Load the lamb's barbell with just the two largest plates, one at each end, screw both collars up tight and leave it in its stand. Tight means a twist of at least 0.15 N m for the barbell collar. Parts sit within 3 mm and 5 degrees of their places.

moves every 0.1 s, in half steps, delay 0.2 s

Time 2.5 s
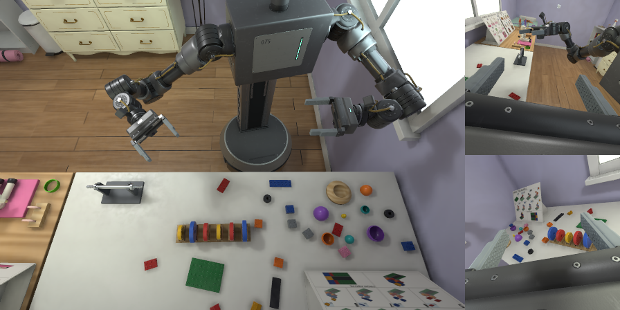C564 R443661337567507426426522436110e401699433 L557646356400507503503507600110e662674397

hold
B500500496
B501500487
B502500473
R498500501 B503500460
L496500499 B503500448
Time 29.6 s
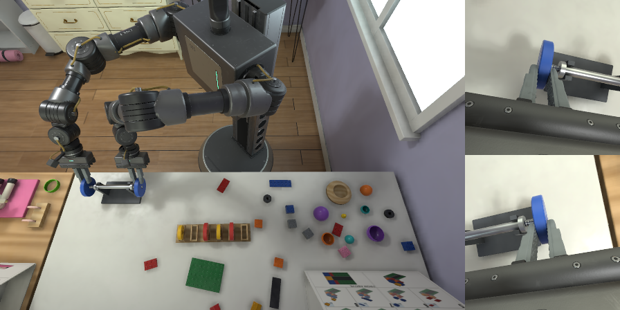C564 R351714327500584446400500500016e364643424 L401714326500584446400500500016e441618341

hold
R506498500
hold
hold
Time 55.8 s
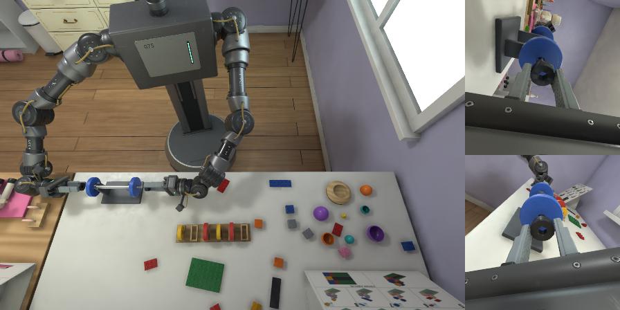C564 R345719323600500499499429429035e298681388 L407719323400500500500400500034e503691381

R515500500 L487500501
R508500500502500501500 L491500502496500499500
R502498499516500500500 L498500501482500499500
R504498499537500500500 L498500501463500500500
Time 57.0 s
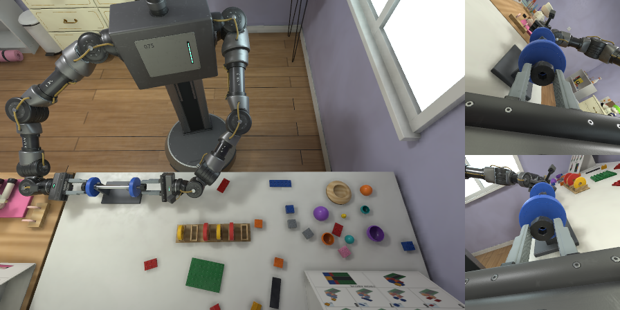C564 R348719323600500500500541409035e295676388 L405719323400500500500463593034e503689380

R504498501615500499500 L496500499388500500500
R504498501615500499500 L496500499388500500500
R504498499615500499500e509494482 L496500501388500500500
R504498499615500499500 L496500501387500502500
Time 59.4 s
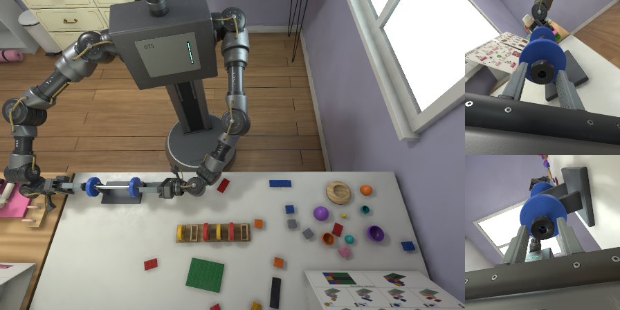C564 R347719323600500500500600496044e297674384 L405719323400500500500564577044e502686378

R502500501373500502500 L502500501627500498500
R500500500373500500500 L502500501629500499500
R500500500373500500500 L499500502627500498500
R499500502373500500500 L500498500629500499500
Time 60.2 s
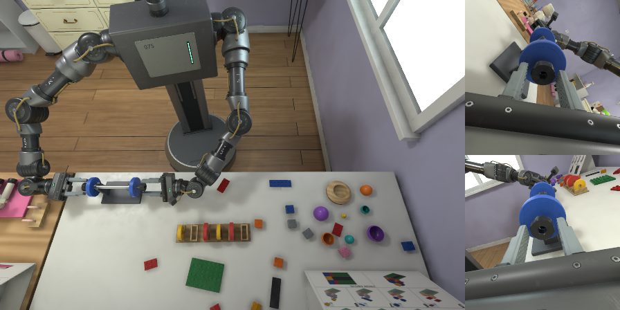C564 R347719323600501500500487401044e296677388 L405719323400500500500418557044e503690380

R500498500373500500500 L502498501627500498500
R500500500380500500500 L501500502619502498500
R500500500418500502500 L499500502582502498500
R502500501463500500500
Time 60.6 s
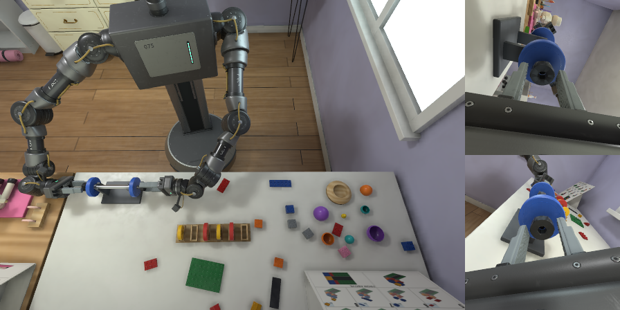C564 R347719323600500499500419442044e298681387 L405719323400500500500402479044e500691381

R500498500492500500500 L500500500506500500500
L502500501
hold
L501500498500500500500
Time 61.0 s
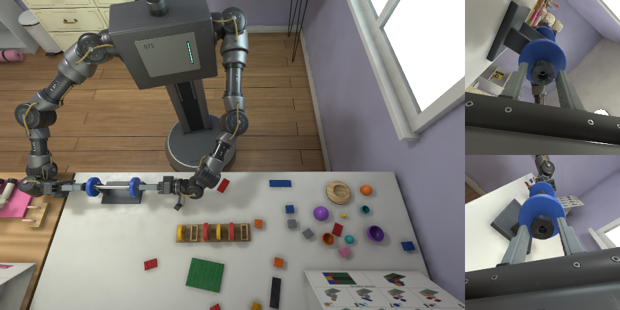C564 R347719323600500499500410457044e299683387 L405719323400500501500407463044e499690380

R502500501504500499486 L500500500498500499485
R502498501519500499500 L500498500484500500500
R502498501539500501500 L502498501460500501500
R500498500575500500500 L502500501425500502500
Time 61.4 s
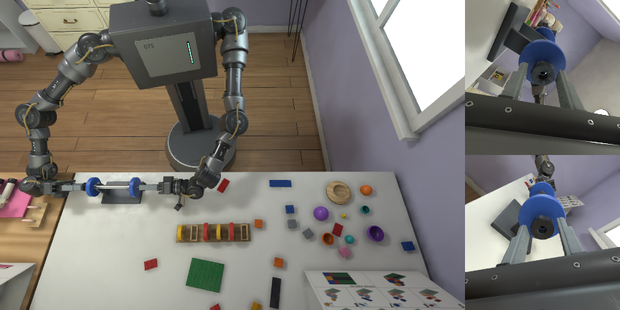C564 R347719323600500499499412453036e299683387 L405719323400500501500406465039e499690380

R500498500604500498500 L502500501396500502500
R500500500623500497494 L502500501377500501500
R498500499627500498500 L502500501373500502500
R498498501627500498500 L502500501371500501500
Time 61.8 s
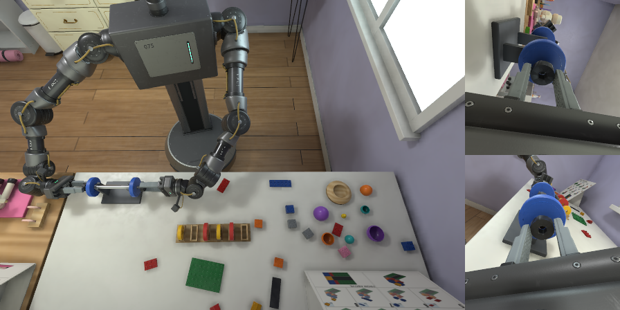C564 R347719323600500499500453412035e297679388 L405719323400500501500403523035e502690380

R498498501627500498500 L502500501370500503500
R498498501627500498500 L502500501368500503500
R498498499627500498500 L502500501371500501500
R498498499629500499500 L502500501371500501500
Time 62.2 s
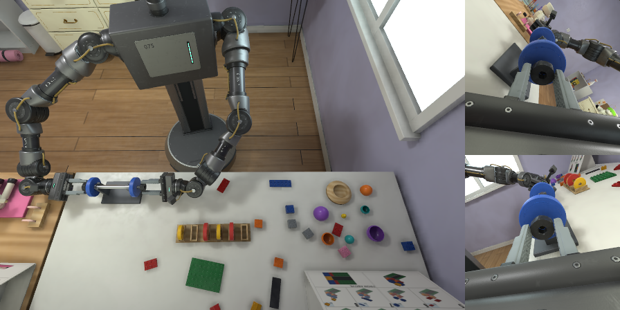C564 R348719323600500500500533406035e295676388 L405719323400500500500452588035e504689380

R498498499629500499500 L504500499371500501500
R498498501627500498500e507492483 L504500499371500501500
R496498501627500498500 L504500499371500501500
R496498501629500499500 L504500499371500501500
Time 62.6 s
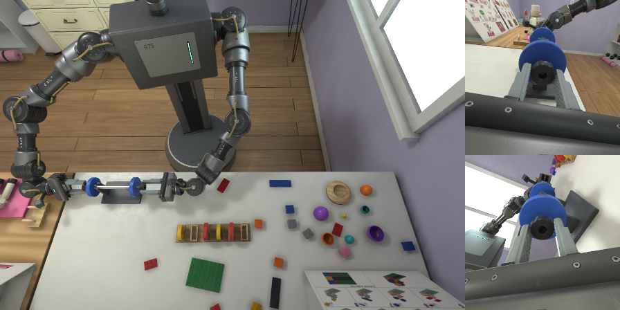C564 R348719323600500500500592461035e296674386 L405719323400500500500532595035e503687379

R496498499621500498500 L504500499379500502500
R496498499582500498500 L504500499417500500500
L504500499461500499500
R496498501506502500500
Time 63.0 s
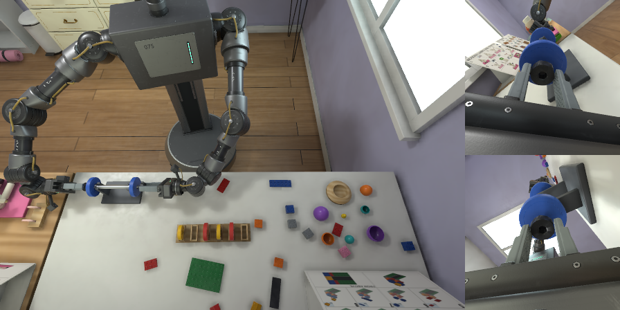C564 R348719323600500500500594535035e298673382 L405719323400500500500588547035e500686378

R496498501500502500500
hold
hold
R496498499479500500515 L504500499517500499515
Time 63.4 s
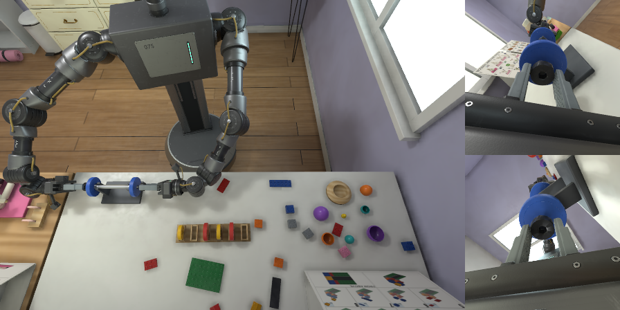C564 R348719323600500500500592538035e298673382 L405719323400500500500590544035e500686378

R496498499458500501509 L504500499540500499509
R496500499423500501500 L504500499575500498500
R498500499394500500500 L504500499604500498500
R502500501377500501500 L500500500623500499500
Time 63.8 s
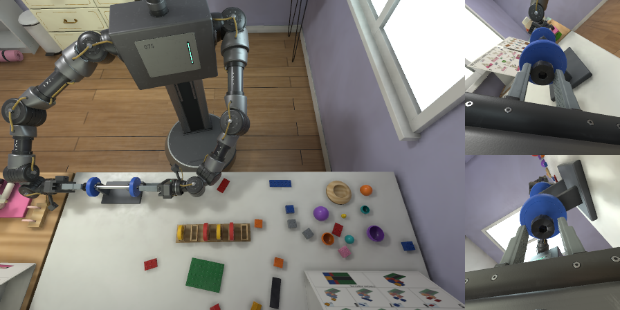C564 R347719323600500500500599516044e297673383 L405719323400500500500577563049e501686378

R502500501371500501500 L500500500629500499500
R500500500371502501500 L500500500629500499500
R500500500371500499500 L500498500627500498500
R500498500371500499500 L498500501627500498500
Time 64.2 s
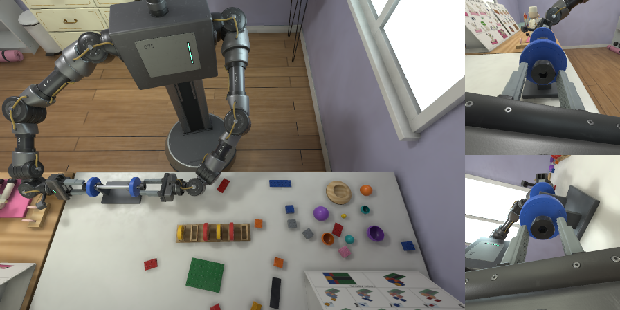C564 R347719323600500500500579439044e295674387 L405719323400500500500508600044e504687379

R502500501373500502500 L498498499627500498500
R502500501373502502500 L500500500629500499500
R502500501373500502500 L500500500627500498500
R502500501371500501500e509514498 L499500502627502498500
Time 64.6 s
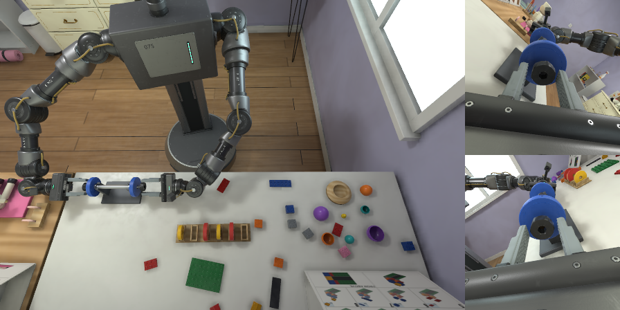C564 R347719323600501500500508400044e295676388 L405719323400500500500431573044e504689380

R502500501373500500500 L499500502627502498500
R502500501373500500500 L500500500627500498500
R502500501379500502500 L500500500621500496500
R500498500418500502500 L500498500582500498500
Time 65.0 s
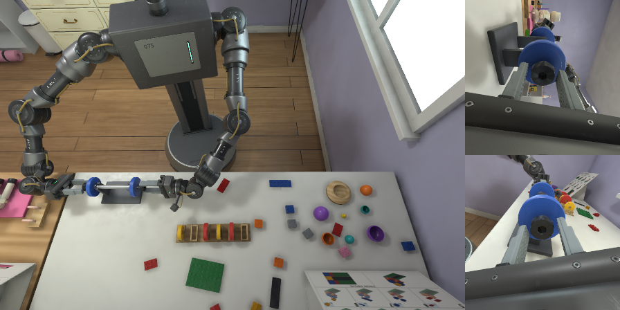C564 R348719323600500499499431427044e297680388 L405719323400500500500400498044e501690381

hold
L500500500508500500500
R502500501
hold
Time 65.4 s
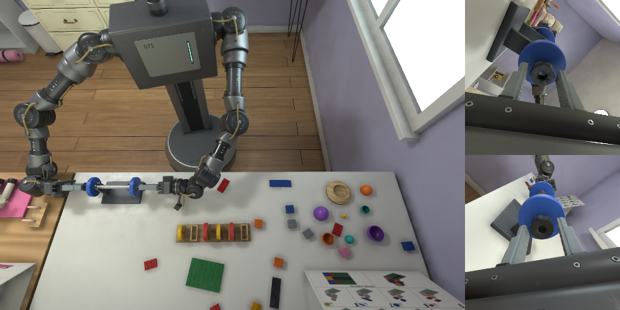C564 R348719323600500499500410456044e299682387 L405719323400500500500407462044e499690380

R500500500500500500500
R500500500508500500486 L502500501490500499486
R500498500525500499500 L502500501473500501500
R502498501556500499500 L502500501444500501500
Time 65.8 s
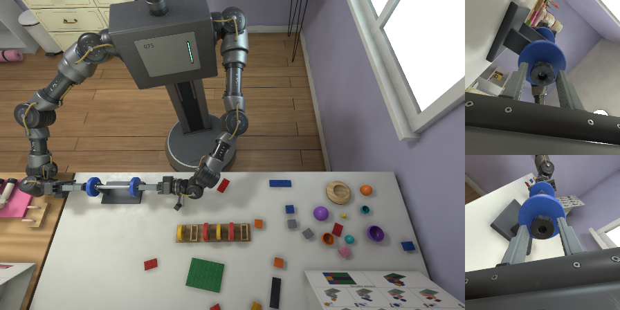C564 R348719323600500499500412453040e299682387 L405719323400500500500406465044e499690380

R500498500592500499500 L500500500408500501500
R500498500615500499500 L499500502385500501500
R500498500625500498494 L499500502373500502500
R500498500628500496500 L499500502371500501495
